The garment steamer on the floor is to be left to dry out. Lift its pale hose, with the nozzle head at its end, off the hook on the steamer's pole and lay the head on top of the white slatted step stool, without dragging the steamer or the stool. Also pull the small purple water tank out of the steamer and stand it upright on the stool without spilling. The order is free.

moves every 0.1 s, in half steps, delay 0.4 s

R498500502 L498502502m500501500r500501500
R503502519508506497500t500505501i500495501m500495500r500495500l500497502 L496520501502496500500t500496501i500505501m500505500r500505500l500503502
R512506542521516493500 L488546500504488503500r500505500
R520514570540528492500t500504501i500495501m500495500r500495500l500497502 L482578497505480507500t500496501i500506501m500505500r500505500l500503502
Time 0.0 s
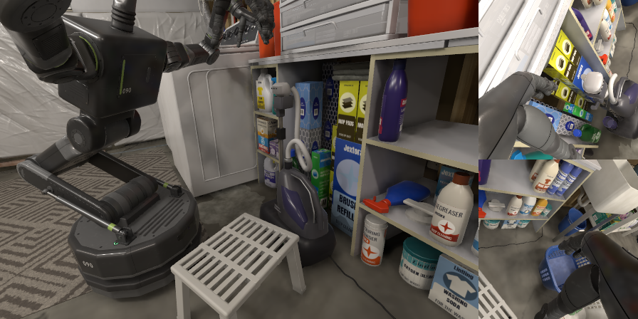C522 R501489386500600500594500465096t515488623i521606624m504606625r487607622l472604602e429470342 L514481524500600501406500535096t515512623i521394624m504394625r487393622l472396602e459484588

R524518586556538488500t500505501m500499500r500497500l500497501 L477600495507474507500t500494501m500501500r500504500l500503502
R525518591568546490500t500511502i500495501m500498500 L475612494509470509500t500483502i500508501m500503500
R524518586574552493500t500503501i500499500m500499500 L477616495509468509500t500496501i500501500m500501500
R522518582575554497500t500506501i500497500m500497500 L481618495509468509500t500489501i500506501m500505500
R519520578577552499500t500495499i500502499m500499500 L484620498509468507500t500507498i500497499m500501500
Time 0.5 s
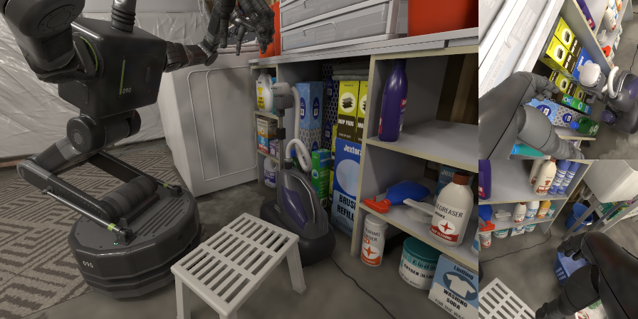C522 R504490396506598519588504453092t515493624i521600626m504601625r488601622l472601604e432472344 L512492523497600504403496525092t515508624i521401626m504399625r488399622l472399604e456485590

R517520575578552505500 L488622498509468507500
R518520573577550509500 L494622499509468507500
R518520573577550515500i500501500 L498622502507470507500t500503500
R518520573578548520500 L501622504506476503500
R516518571575546523500 L505620505501488492500
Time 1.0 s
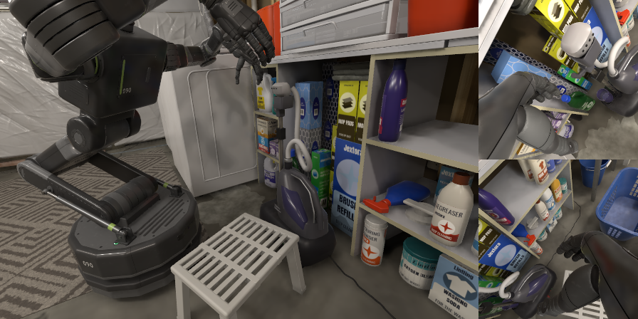C522 R511494419530567567561541432085t515498625i521597625m504599625r488600622l472599605e439483347 L507522522487599510401488497080t515499625i521405626m504403625r488401622l472402606e454487590

R516518573575544529500 L507620505496502483500
R515518575576544533500 L511620510495510477500
R517518575575542537500 L516618513494514475500e520520489
R515516575573538541500 L523618511494514475500
R517514577572536545500 L527616512494514475500
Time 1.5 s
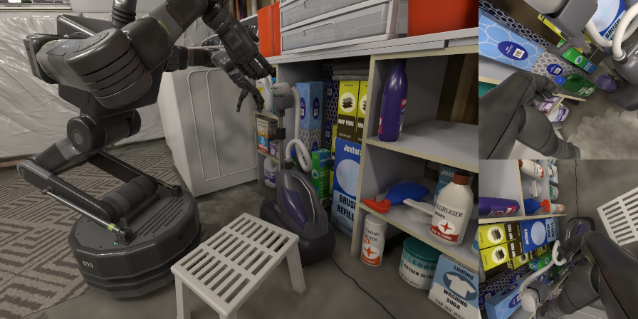C522 R516497435553527580528584453089t515495625i521599625m504599625r488600622l472599605e446498354 L507549522483598512404486477087t515504625i521402625m504402625r488401622l472402606e461490587

R517514579572534549500 L528618514494514475500
R519514580569532553500 L534616515492514475500
R520510582567528556500e514530555 L534606515493514477500
R522510584566526558500e514520553 L532594515495512479500e537550465
R523510588564524562500e514516559 L529578512497508481500e534546464
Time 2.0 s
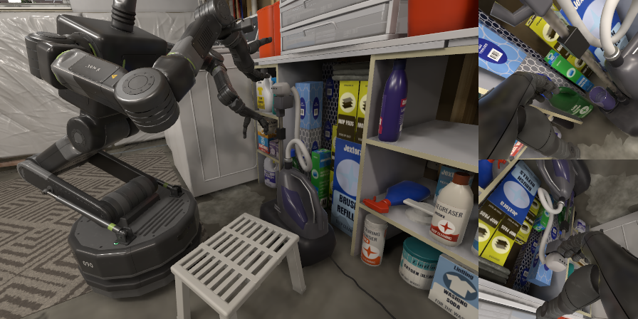C522 R521499454576501565488598513089t515495625i521599625m504599625r488600622l472599605e452514369 L512579523503600508401504488087t515504625i521402625m504402625r488401622l472402606e463495586

R525512595563518566500e516500553 L523564509496506485500e527540470
R525510595556514561500e521476537 L515542508497504492500
R525510589548512556500e522464530 L507520505499502496500
R523508576536508544500e518466529
R519506563527504534500e514472528
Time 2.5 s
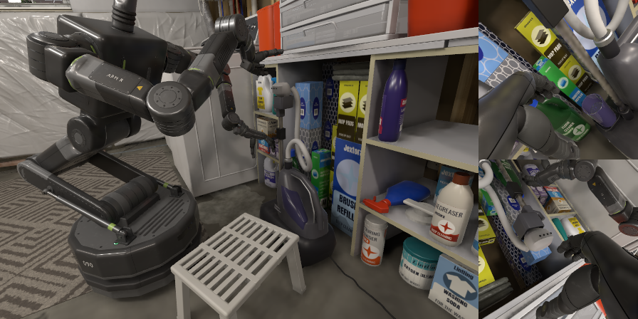C522 R528503476588514545455551573089t515495625i521599625m504599625r488600622l472599605e457521387 L521606527523597502403523498087t515504625i521402625m504402625r488401622l472402606e470507580

R510506542515502520500e507486519
R503504519507500509500e503498507
hold
hold
hold
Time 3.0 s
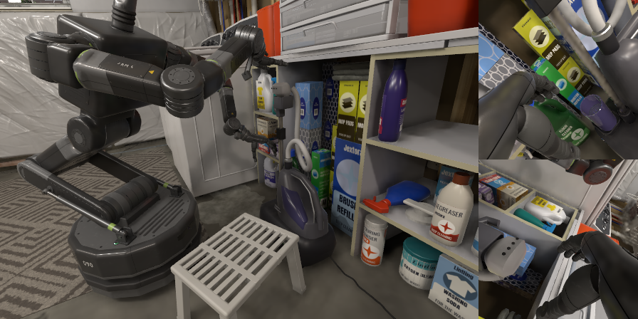C522 R534505494582533546450505586089t515495625i521599625m504599625r488600622l472599605e463513398 L522610527526597500403526500087t515504625i521402625m504402625r488401622l472402606e472510577

hold
hold
R497502504 L497504504
hold
L499504504
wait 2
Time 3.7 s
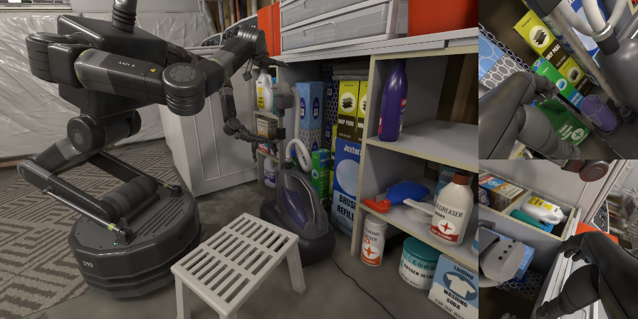C522 R535506497581535547449500586089t515495625i521599625m504599625r488600622l472599605e463512399 L522610527526597500403526499087t515504625i521402625m504402625r488401622l472402606e472510577

hold
R497510504 L490516503500502502500e483526506
R500524502e503532494 L473540504505506507500e457558518
R500530502e507544493 L459558502506508511500e440580524
R498516502e509536495 L460550494503506510500e428580520
R493496503e505518497 L510496499495496495500e429560516
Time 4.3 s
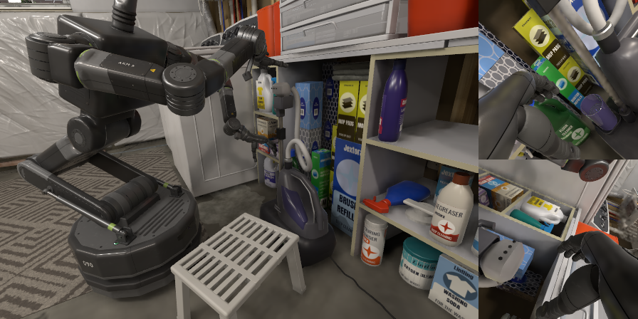C522 R535506497581535547449500586089t515495625i521599625m504599625r488600622l472599605e463512399 L522610527526597500403526499087t515504625i521402625m504402625r488401622l472402606e472510578

Re498506498 L546460507492490485500e454530507
L541466508e484514500
hold
L502504502
R500504502 L499502504500500498500
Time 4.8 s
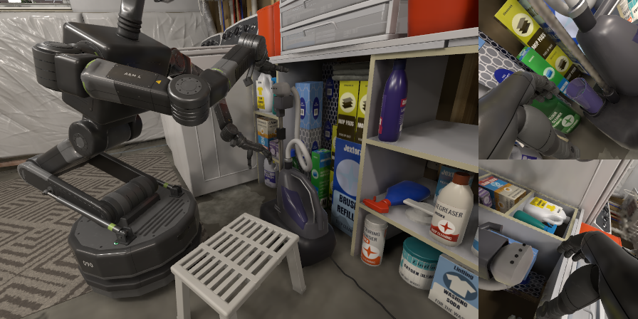C522 R535509497581535547449500586089t515495625i521599625m504599625r488600622l472599605e465519399 L516618526521598501402520503087t515504625i521402625m504402625r488402622l472402606e456525583

R505520507e497504493 L499500504
R513544510e497506493
R517562509e496506489
R513564508e496504489
R509556507500502498500e496504489
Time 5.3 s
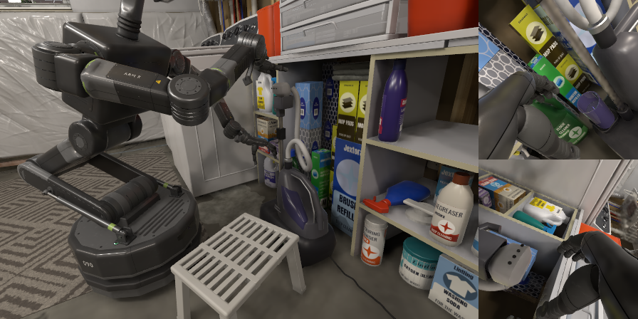C522 R534509497581535548449500586089t515495625i521599625m504599625r488600622l472599605e465519399 L522614527525597500403525500087t515504625i521402625m504402625r488402622l472402606e454526584

R505548507e497506492
R501542504e497506492
R500534502e497504492
R498520502e497506495
Re496510497
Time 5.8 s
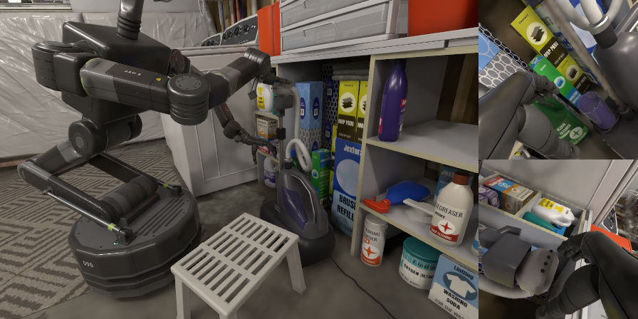C522 R538521498581534547450500586089t515495625i521599625m504599625r488600622l472599605e465518398 L522613527526597500403526500087t515504625i521402625m504402625r488402622l472402606e454526584

hold
Rt500501500i500497500m500498500r500498500l501490504
Rt500503500i500495500m500495500r500495500l501483505
Rt500503500i500495500m500495500
Rt500503500i500495500m500495500r500495500l500492501
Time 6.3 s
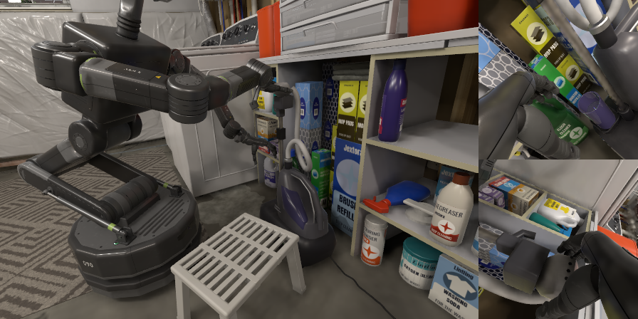C522 R539529499582534547450500587089t515495625i521599625m504599625r488600622l472599605e465517397 L522613527526597500403526500087t515504625i521402625m504402625r488402622l472402606e454526584

Rt500503499i500495500m500495500r500495500l500496500
Ri500495500m500495500r500495500l500496500
Rt500503500i500495500m500495500r500495500l500496500
Rt500506500i500495500m500495500r500495500l500496500
Rt500506500i500495500m500495500r500495500l500496500
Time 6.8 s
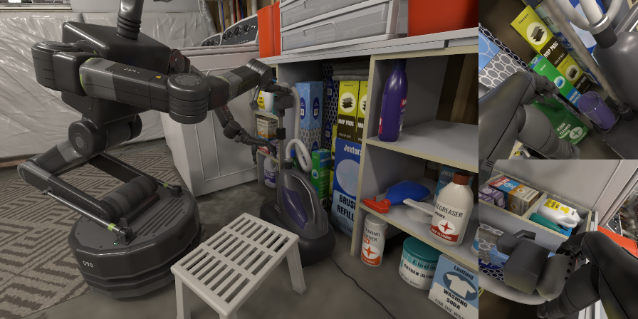C522 R539529499582534547450500587080t515499625i521593625m504593625r488594622l473582610e465517397 L522613527526597500403526500087t515504625i521402625m504402625r488402622l472402606e454526584

Rt500505500i500495500m500495500r500495500l500496500
Rt500505500i500495500m500495500r500495500l500496500
Rt500501500i500499500m499500500r500495500l500501500
Rt500516499i500493499m500497499r500496500l500508500
Rt502532495i500485498m500493498
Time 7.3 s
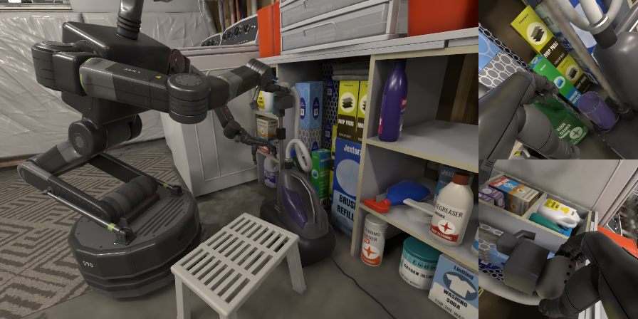C522 R539529499582534547450500587065t515506624i521585625m504586625r488586622l473576609e465517397 L522613527526597500403526500087t515504625i521402625m504402625r488402622l472402606e454526584

Rt503545489i500477496m501488497r500494499
Rt503542490
Rt503543488i499474495m500484497r501494499l500497500
R495488503e501492494
R495472503r501494500e508472489
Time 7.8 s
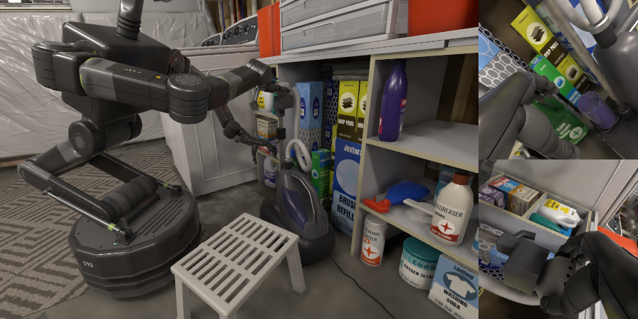C522 R539529499582534547450500587059t515510624i521582625m504584625r487581622l472580610e465517397 L522613527526597500403526500087t515504625i521402625m504402625r488402622l472402606e454526584

R495454503e510456487
R495446503e508452487
R495440503e506450489
R495444503t499543487r501494499e503456490
R496462501e501476492
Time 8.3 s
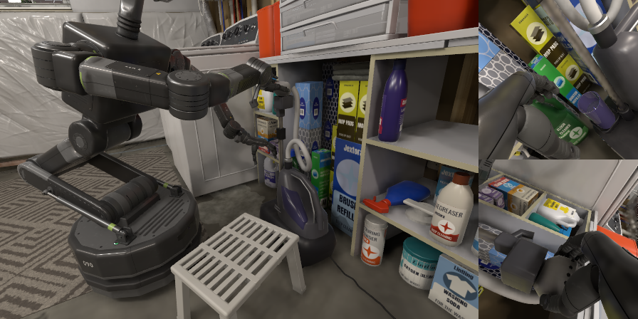C522 R539528499581534547450500587057t517511624i522582625m504583625r487579621l472578609e466514396 L522613527526597500403526500087t515504625i521402625m504402625r488402622l472402606e454526584

R496482501t497543488
hold
hold
hold
hold
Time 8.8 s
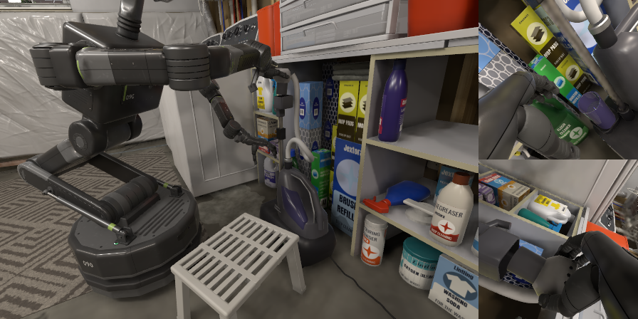C522 R539514499581534547450500587057t519511624i521583625m504583625r487578622l472578609e468499394 L522613527526597500403526500087t515504625i521402625m504402625r488402622l472402606e454526584

R488504474510500499500e489536462
R482512443522502501500t496543487e476566430
R478520416532504503500e458608413
R475524411538504504500e440640425
R473530409540504502500
R472534413540504502500
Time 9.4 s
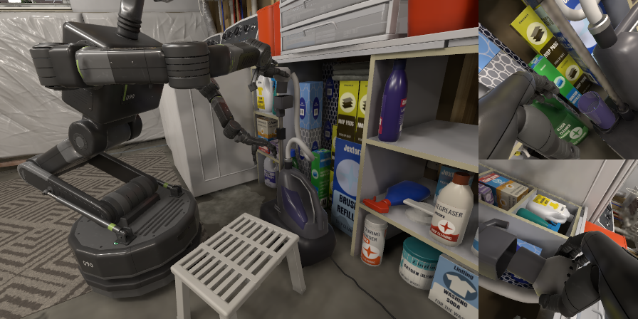C522 R538514498581533548450498587057t518511624i521582625m504583625r487578622l472578609e468499392 L522613528526597500403526500087t515504625i521402625m504402625r488402622l472402606e454526584

R473540419538508500500 L498504502
R475544426539510498500
R474548431537512495500
R471552433537514495500
R473556435537516493500
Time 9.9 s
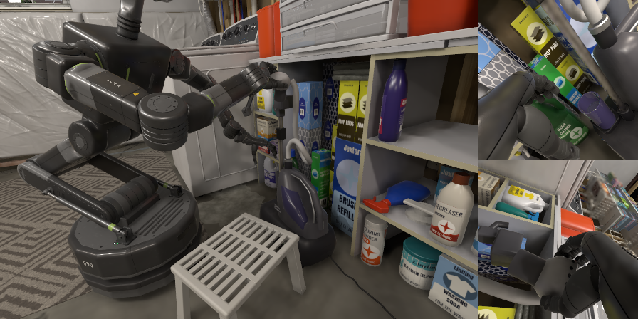C522 R534520477582521553453471584057t515510624i522582625m504583625r487578622l472578609e453529375 L522613527526597500403526500087t515504625i521402625m504402625r488402622l472402606e454526584

R473560437537516493500
R472564441537516493500
R470566441537514495500
R470566445537514495500
R469564447535516493500
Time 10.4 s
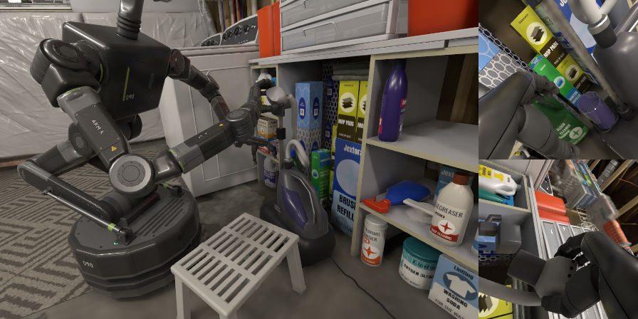C522 R527532456588500548461443572057t514510624i522582625m504583625r487578622l472578609e427560382 L522613527526597500403526500087t515504625i521402625m504402625r488402622l472402606e454526584

R467564453535516495500
R464564454537516497500
R467554463534518505500t501544488r502494499e466510537
R474542474532518513500e464508527
R477534480530518517500e463506519
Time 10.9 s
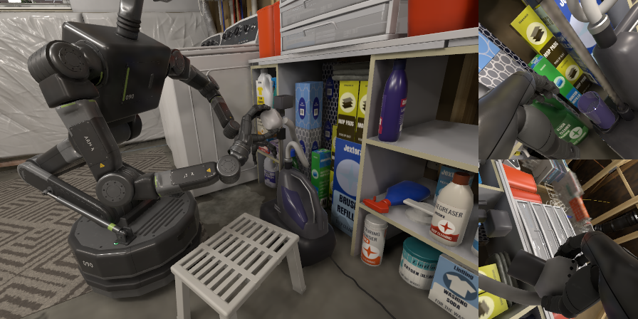C522 R520548440593482533466423554057t514510624i522582625m504583625r487578622l472578609e408572399 L522613527526597500403526500087t515504625i521402625m504402625r488402622l472402606e454526583

R474532482530518517500e462504523
R472534482530518517500e463502521
R472534482532518517500e463500517
R472534482532518519500e466500513
R472534484532518519500e466500513
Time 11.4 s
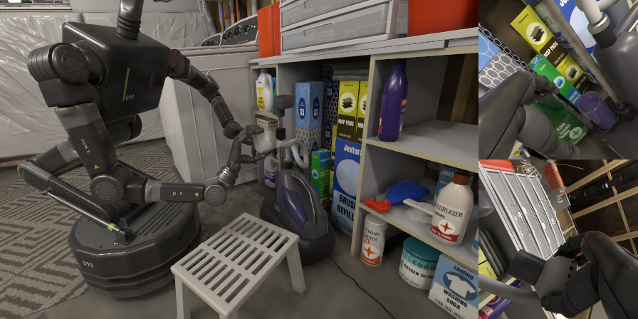C522 R513561430597481513477408533057t514510624i522582625m504583625r487578622l472578609e397575409 L522614527526597500403526500087t515504625i521402625m504402625r488402622l472402606e454526583

R472534486530518517500e468500513
R472534486532518517500e470498514
R472532486532518517500e472496514
R470532485530518519500t502544488m500485497e472496514
R470534485530518519500e474496512
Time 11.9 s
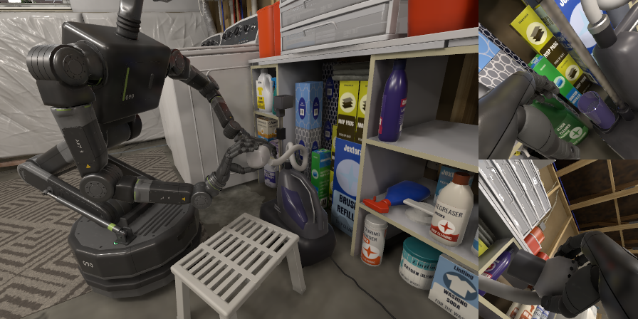C522 R506571424600495494496400508057t514510624i522581625m504583625r487578622l472578609e386575414 L522614527526597500403526500087t515504625i521402625m504402625r488402622l472402606e454526583

R472534486532518517500e476496513
R472534486532518517500e480496511
R472534486532518517500e480496509
R473532488530518517500e485496508
R473534488530516519500e485496508
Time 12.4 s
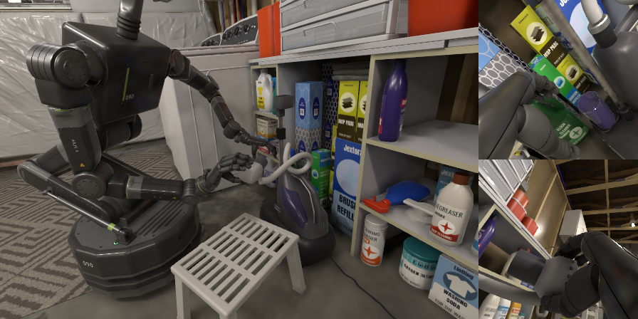C522 R499580420597515480510403480057t515510624i522582625m504583625r487578622l472578609e377574418 L522614527526597500403526500087t515504625i521402625m504402625r488402622l472402606e454526583

R474536486532514517500e483496504
R472540486534510515500e482496497
R472542484534506515500e480498483
R472544484536502513500e479500467
R472546484536498513500e480500455
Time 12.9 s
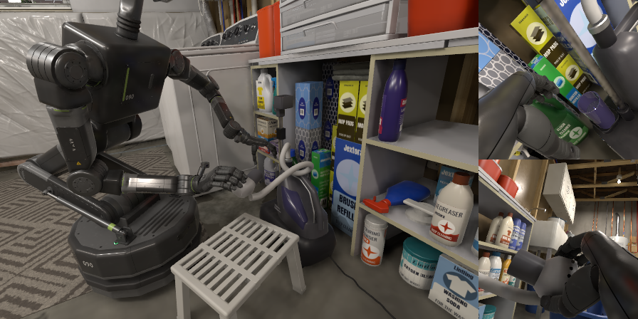C522 R492590415589536472519415451057t515510624i522582625m504583625r487578622l472578609e372573421 L522614527526597500403526500087t515504625i521402625m504402625r488402622l472402606e454526583

R472546484538498514500e484500447
R472544484537498511500e486498441
R474546486537498511500e491498436
R476546484537498511500e496496431
R478550487538498514500e497496439
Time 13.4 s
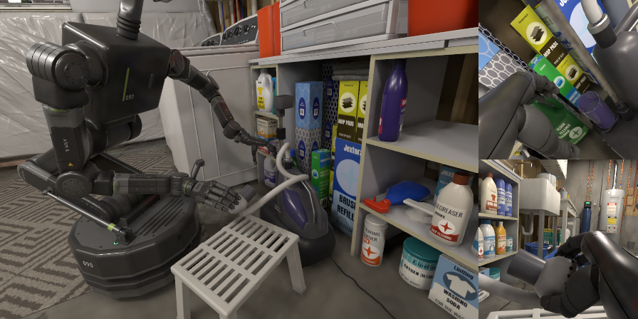C522 R485602411582555483526438426057t515510624i522582625m504583625r487578622l472578609e366573416 L522614527526597500403526500087t515504625i521402625m504402625r488402622l472402606e454526583

R487548490536498513500
R504544499533496511500
R535538511523494507500
R560532521513492506500e568516490
R562526519513490508500e570512478
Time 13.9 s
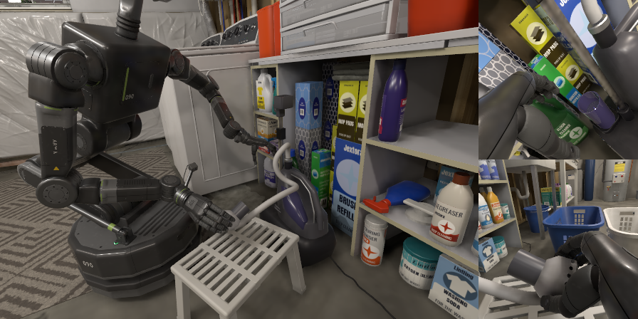C522 R479615408575566504532469410057t515510624i522582625m504583625r487578622l472578609e363572402 L522614527526597500403526500087t515504625i521402625m504402625r488402622l472402606e454526583

R548522505519486511500
R535520495525484512500
R530518488527482512500e546490424
R526518486528480514500
R522516485526482514500
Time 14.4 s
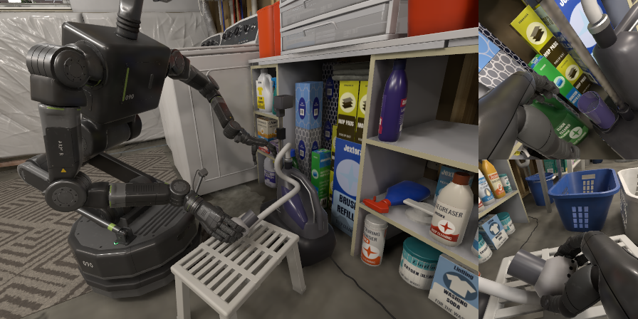C522 R488625412569569522538491408057t515510624i522582625m504583625r487578622l472578609e373574399 L522614527526597500403526500087t515504625i521402625m504402625r488402622l472402606e454526583

R514508490517488509500
hold
hold
hold
R500502502t500523497i499487499m500492499r501497499 L519518493501500504500t500498500i500502500m500501500r500501500l500499500
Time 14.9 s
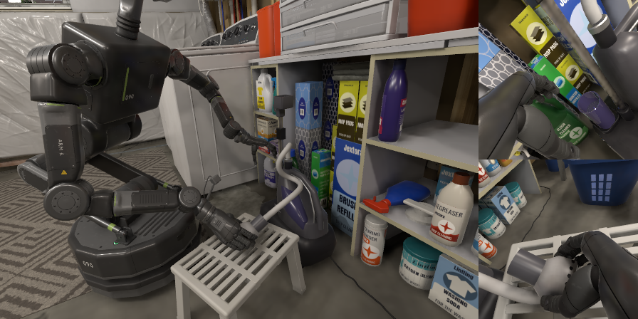C522 R495630410556568547551517415057t515510624i522582625m504583625r487578622l472578609e383572384 L522613527526597500403526500087t515504625i521402625m504402625r488402622l472402606e454526583

Rt501500500i500499500m500499500r500499500 L541536484503500508500t500494501i500505501m500502500
Rt500499500i500501500m500501500r500501500l500501500 L558554474504498511500t500500499i500500501m500501500
Rt499499500i500501500m500502500r500502500l500502500 L567564469504498513500t500502499i500498500
R500500502t499499500i500502500m500502500r500503500l500503500 L565574471504498513500
Rt499499500i500502500m500503500r500504500l500504500 L556578478504500511500t500501500e541560425
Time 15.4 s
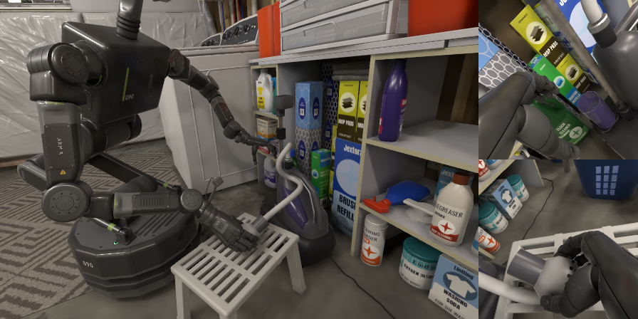C522 R495630410554567551552520417057t515510624i522582625m504583625r487578622l472578609e385571381 L522614527526597500403526500087t515504625i521402625m504402625r488402622l472402606e454527583

Rt499492499i500508500m500508500r500511500l500510499 L538576487e532550432
Rt499490500i499514500m500513500r500514500l500514497 L527570496
Rt499487500i499513501m500516500r501514500l500515495 L514560500
Rt500487499i500512499m500513500r501513500l500514494 L508550503
Ri500507499 L504540503
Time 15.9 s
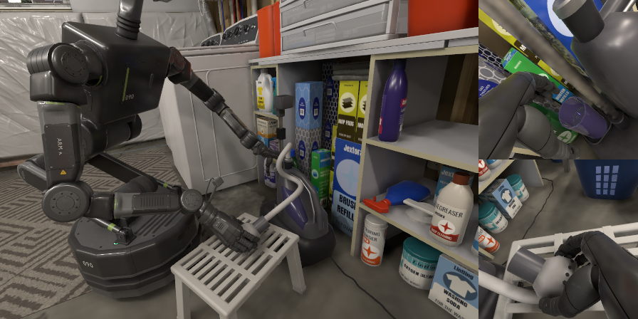C522 R495631410554567551552520417064t516506624i522585625m504586625r487581622l472581610e385571381 L538631520514599505401514500085t515503624i521403625m504403625r488402622l472402605e462544568

Rr500507500 L504534503
Rr500505500 L502522502
Rl500501500
Rr500501500 L500502502
Rt500501500 Lt500497500i500503500m500503500r500503500
